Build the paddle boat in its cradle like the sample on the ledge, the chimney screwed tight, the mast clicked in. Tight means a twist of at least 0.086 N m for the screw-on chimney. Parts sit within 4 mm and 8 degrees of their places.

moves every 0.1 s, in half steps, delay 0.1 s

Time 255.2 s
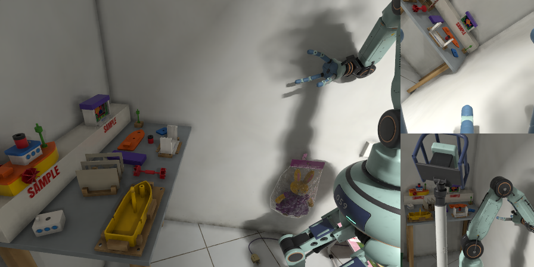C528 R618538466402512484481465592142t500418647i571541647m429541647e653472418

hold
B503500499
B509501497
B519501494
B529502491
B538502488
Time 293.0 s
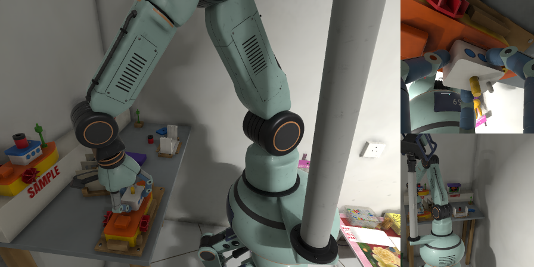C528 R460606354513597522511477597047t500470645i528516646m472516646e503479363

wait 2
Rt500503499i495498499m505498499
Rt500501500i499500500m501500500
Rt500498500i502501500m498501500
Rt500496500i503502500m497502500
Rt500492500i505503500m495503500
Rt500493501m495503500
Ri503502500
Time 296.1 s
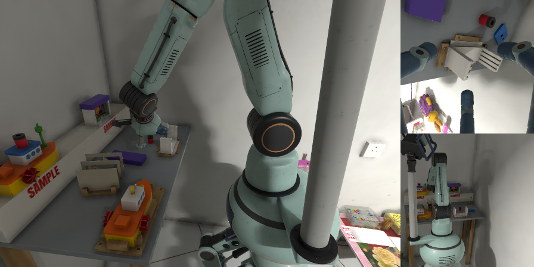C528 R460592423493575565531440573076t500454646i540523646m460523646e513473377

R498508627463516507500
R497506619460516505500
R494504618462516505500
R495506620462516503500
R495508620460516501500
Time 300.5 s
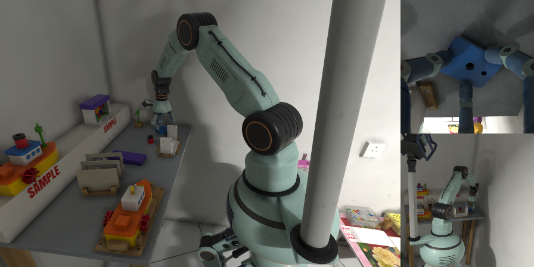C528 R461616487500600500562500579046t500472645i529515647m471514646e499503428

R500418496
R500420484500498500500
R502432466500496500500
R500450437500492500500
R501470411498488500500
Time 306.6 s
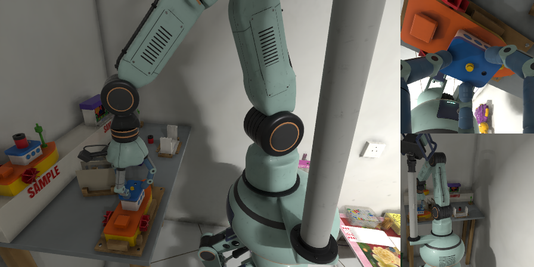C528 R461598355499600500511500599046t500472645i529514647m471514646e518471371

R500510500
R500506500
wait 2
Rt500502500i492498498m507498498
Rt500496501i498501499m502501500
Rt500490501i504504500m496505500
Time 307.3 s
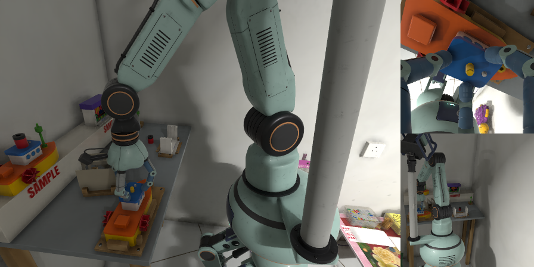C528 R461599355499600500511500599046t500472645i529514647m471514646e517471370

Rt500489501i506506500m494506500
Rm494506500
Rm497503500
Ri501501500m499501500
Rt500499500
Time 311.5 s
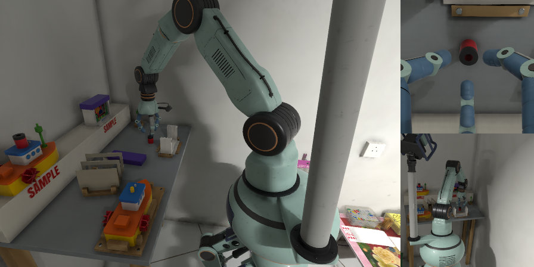C528 R451609461500600500442500419042t500471646i525514646m475514647e498492411

hold
R500504498
R502510498
R502518498
R502526498
R500530498500502500500
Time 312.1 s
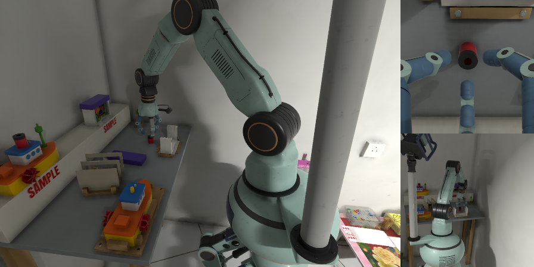C528 R451613460500600500442500419042t500471646i525514646m475514647e496493412

R500526500
R500520500
R500512500
R500506500
hold
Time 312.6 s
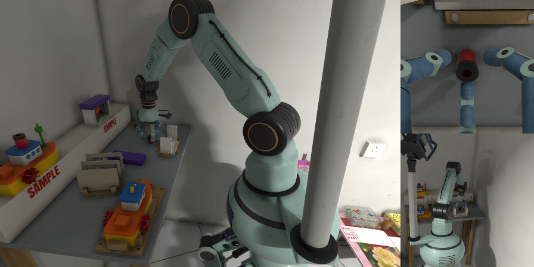C528 R451617460500600500441500419042t500471646i525514646m475514647e495496413

Rt500505500i496498500m506497499
Rt500511500i490495500m511494499
Rt500512500m511494500
Rt500512500i490495500m510494500
Ri493496500m501499500
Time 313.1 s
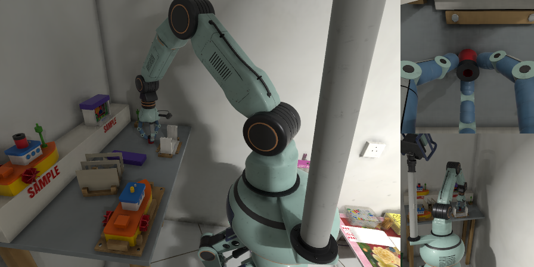C528 R451617460500600500441500419022t500482647i518510647m485509648e495496413

Rt500503497i495497497m505497496
Rt500506495i490494493m511493493
Rt500508495i489493493m513492493
Rm511493494
Rm511494494
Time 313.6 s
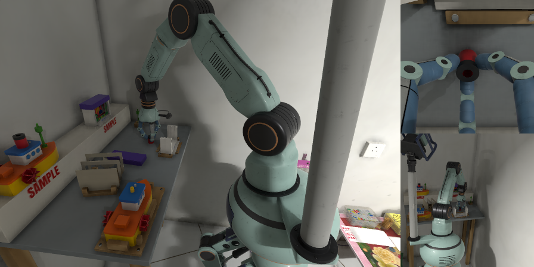C528 R451617460500600500441500419020t500482646i516509646m485509646e495496413

Rt500509496
Rm512494494
Ri488494494m512493494
Rt500510496i488493494
R500492500
R501484496500498500500
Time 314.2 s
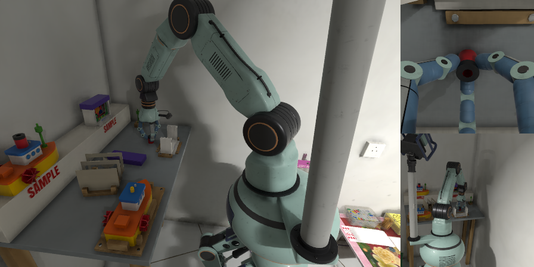C528 R451617460500600500441500419020t500482646i517509646m485509646e495495413

R502472484500490500500
R504462465500478500500
R506458437500462500500
R509460410500448500500
R513464390500438500500
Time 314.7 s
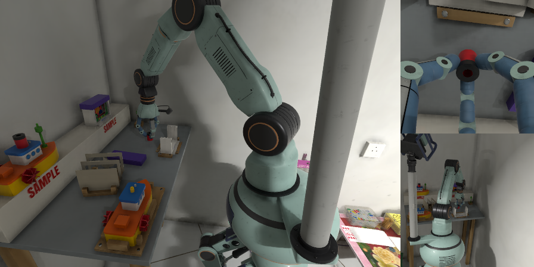C528 R452608450500600501460500408020t500482646i517509646m485509646e500486403

R515468377500430500500
R515470373500426500500
R514472371500424498500
R513472373498426498500
R512470372498426500500
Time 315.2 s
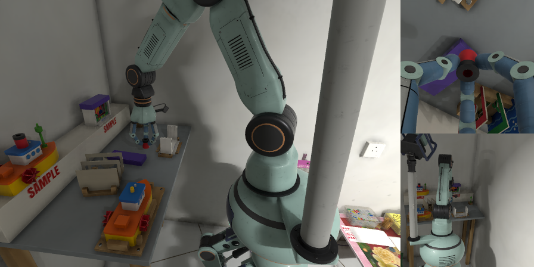C528 R455600416499600501526501403020t500482646i517509646m485509646e511475386

R514470371498426500500
R515472373498426500500
R514472371500426500500
R515472373500426500500
R515474375498428498500
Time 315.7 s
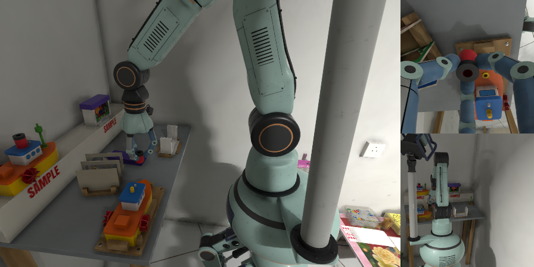C528 R458592382498600502582502442020t500482646i517509646m485509646e523469375

R514478383498432498500
R509488406498446500500
R506498431498460500500
R503506461498478498500
R502510482498492498500
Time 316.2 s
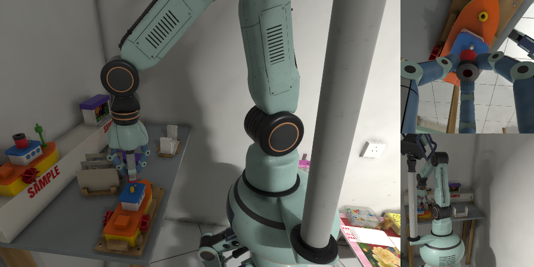C528 R460589358498600501599502488020t500482646i517509646m485509646e525468373

R499508494498498500500
hold
R500500500498500500500
hold
hold
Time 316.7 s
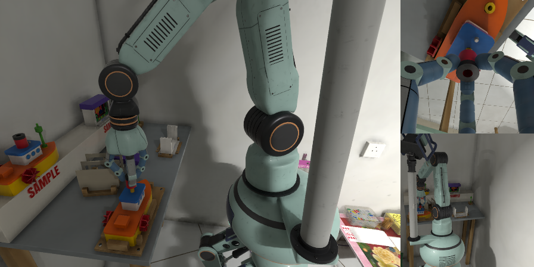C528 R460590356499600500600501492020t500482646i517509646m485509646e524469372

hold
R500502500
R500504500
R500506502
R500510502500500502500
R500510500
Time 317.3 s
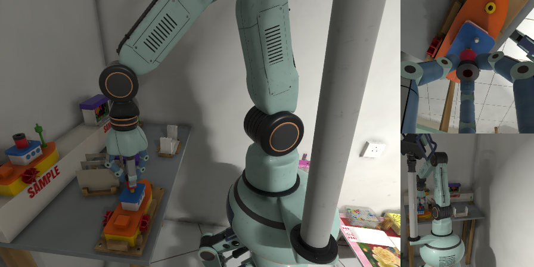C528 R460591356498600500600502492020t500482646i517509646m485509646e523469372

R500510500
R500510500
R500510500
R500508500
R500506500
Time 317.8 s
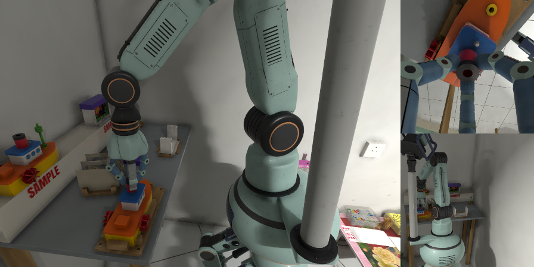C528 R460594356498600500600502492020t500482646i517509646m485509646e521470372

hold
hold
R500500500
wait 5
R500502500500546500500
R500502500500592500500
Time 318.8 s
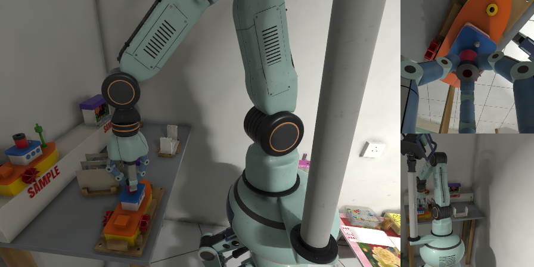C528 R460594356498600500599502488020t500482646i517509646m485509646e521470372

R498502500500606498500
R498502502500608498500t500510495i487494494
R498502502500610500500
R500502502500610500500
R500500502500610500500
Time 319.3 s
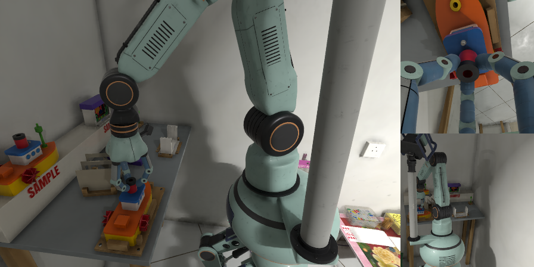C528 R460594356499600502542503409020t500482646i516510646m485509646e520470371

R500502502500608500500
R500502504498608500500
R500500504498610498500
R500502504500610498500
R502502502500608498500
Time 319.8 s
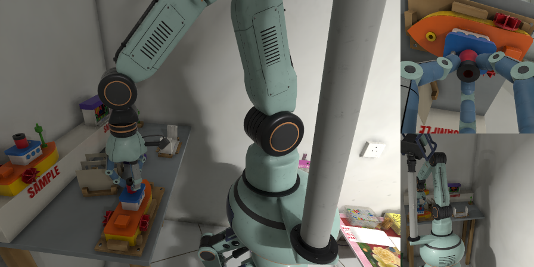C528 R460594357501600502453502412020t500483646i516510646m485509646e520470371

R502500502500606500500
R502502502500608500500
R502502502500610500500
R502500502500612498500m511491494
R502500502500610498500
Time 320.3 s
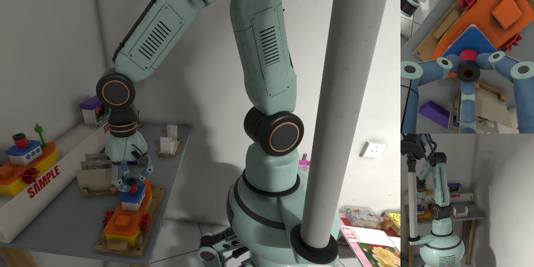C528 R461594357502600501400502504020t500483646i517510646m486509646e519470371

R502502502500608500500
R502502500500610500500
R502500500498610500500
R502500500498608500500
R502502500500608500500
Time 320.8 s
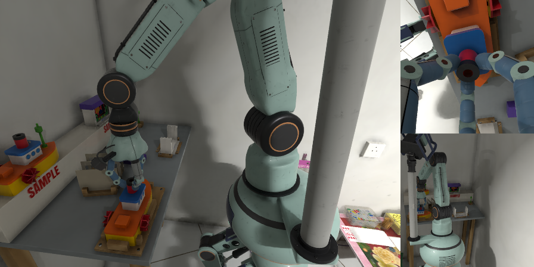C528 R461594357501600498451502587020t500482646i517509646m486509646e520470372

R500502500500610498500
R500500498500610498500
R500500498500610500500
R500502498500608500500
R498500498498608500500
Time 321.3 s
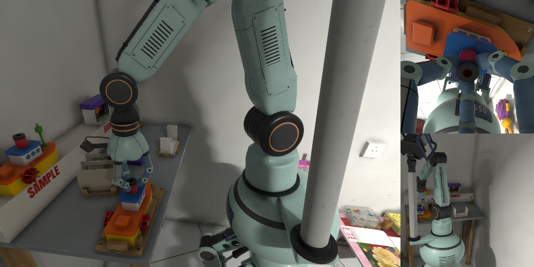C528 R461594356500600499550501587020t500482646i517509646m486508646e520470372

R498500500498602500500
R500502500500564500500
R500500500500522500500
R500500500500504500500
hold
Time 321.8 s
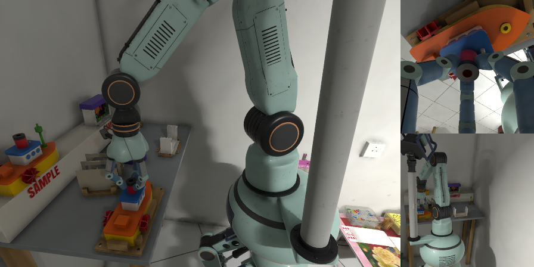C528 R461594356498600499590502544020t500482646i516509646m485508646e521470372

hold
Rt500508497i490495495m509494495
Rt500503499i496498499m503498499
Rt500499500i501501500m499501500
Rt500497500i503502500m497502500
Rt500496500i503502500m497502500
hold
Rm497502500
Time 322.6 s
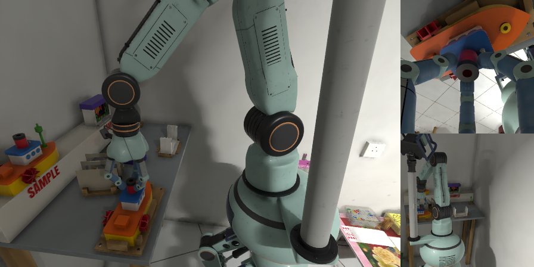C528 R461594356498600499590502544029t500477646i520511646m482511647e521470372

hold
R500500500500492500500m498501500
R500500500502454500500t500499500
R500500500502412502500
R500500500502392502500
R500500500502392502500
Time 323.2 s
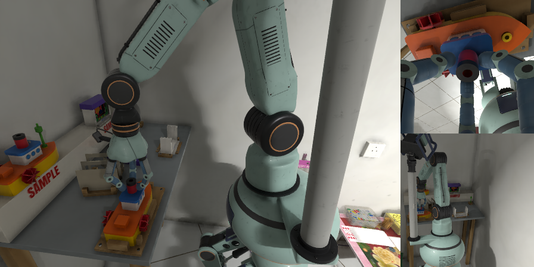C528 R461594356498600499562502579031t500476646i520512646m479512646e521470372

R500500500502392500500
R500500502502388500500
R498500502502388502500
R498500500502388502500
R500500500502390500500i501500500
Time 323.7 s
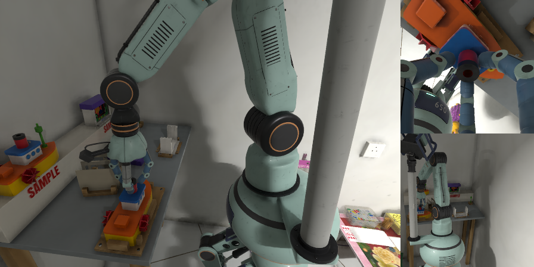C528 R461594356499600500474500597031t500476646i520512646m479512646e520470372

R500500500502390500500
R500500500502388500500
R500500500500390500500
R500500500500390500500
R500500500500392500500
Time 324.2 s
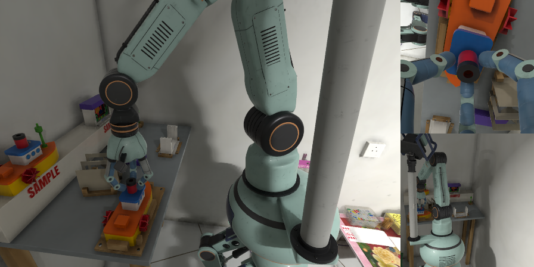C528 R461594356500600500401500515032t500476646i521512646m479512646e520470371

R500500500502390500500
R500500500502390502500
R500500500500390502500
R500500500500390500500
R500500500500390500500
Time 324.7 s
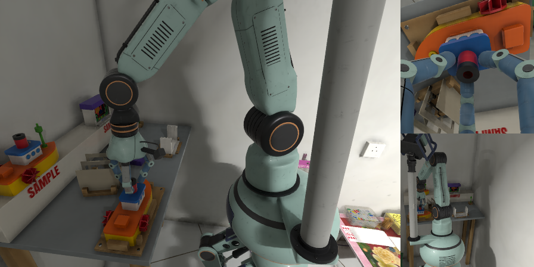C528 R461594356500600500429500430032t500476646i521512646m479512646e520470372

R500500500500390500500
R500500500502388500500
R500500500502390502500
R500500500500390502500
R500500500500390500500
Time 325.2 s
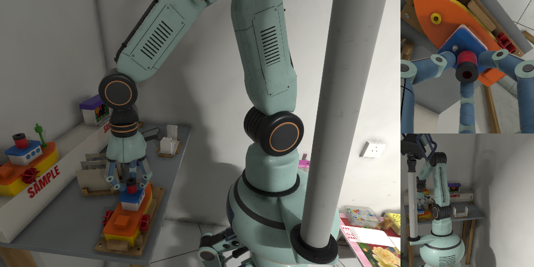C528 R461594356500600500535500406032t500476646i521512646m479512646e520470372

R500500500500392500500
R500500500500390500500
R500500502500388502500
R500500500500398502500t500506500i495498500m505497500
R500500500502438500500t500512500i490495500m510494500
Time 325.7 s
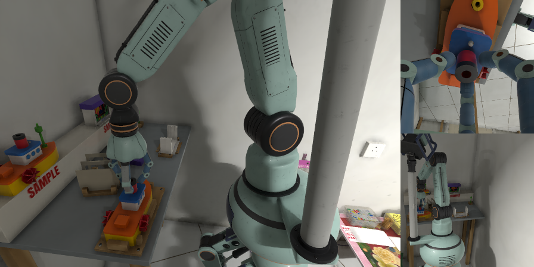C528 R461594357500600500598500482032t500476646i521512646m480512646e520470372

R500500500500476500500t500512500i490494500m510494500
R500502500500496500500t500500499i499499499m502499498
Rt500503496i495497495m507496494
R500502500t500508494i490494492m512493491
R500500500500508500500t500510495i488494493m513492493
